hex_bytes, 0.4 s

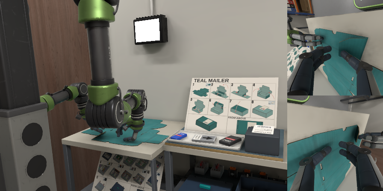R -125 389 1164, -57 70 44, -66 -70 26, 18, tips 0 -18 146, 12 18 147, -12 18 147. L -239 360 1231, 66 70 -27, -56 70 44, 23, tips 0 23 147, 12 -17 146, -12 -17 146. Base. Camera 418, -1 16 99, 100 6 0

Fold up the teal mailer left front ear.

7CD7E1637800800800B0D80080080080080080080080080082886D925800800800CD08007E17FF800800800800800800800800800
